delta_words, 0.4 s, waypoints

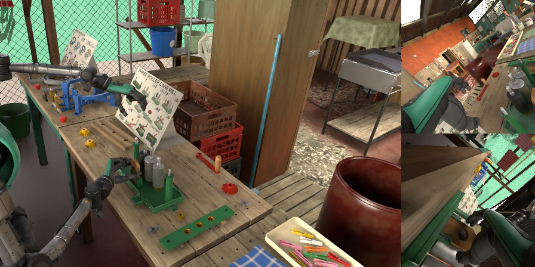R -200 748 1016, 80 3 60, -60 -1 80, 68, tips 15 5 124, 23 88 125, 6 89 125, -10 40 62, -22 40 56. L -222 585 1183, 42 91 -2, -91 42 3, 65, tips 15 -7 125, 24 -87 126, 6 -87 125, -10 -40 66, -22 -39 60. Base. Camera 840, 4 49 87, 100 -8 0

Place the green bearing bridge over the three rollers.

R left 22 up 10 near 27 tipaway 4 tipleft 9 open 1t500499500i500500500m500499500r500500503l501499503 L right 0 tipaway 0 open 1t500500500i500500500m500500500r500500500l500500500 B500500500
